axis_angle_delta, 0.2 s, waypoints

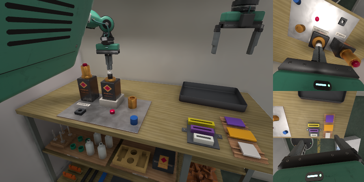R 463 -519 1140, 0 0 -100, 0 -100 0, 110. L 621 -10 1023, -1 1 -100, -1 100 1, 3. Base. Camera -83 -240 1223, 90 11 -42, 12 -99 -1

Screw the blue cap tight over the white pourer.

right position: -0.1 0.0 0.1
left position: -0.1 0.1 0.1; rotation: -0.47 -0.88 0.08 0.1; gripper: 0.6
base: 0.0 0.0 0.0
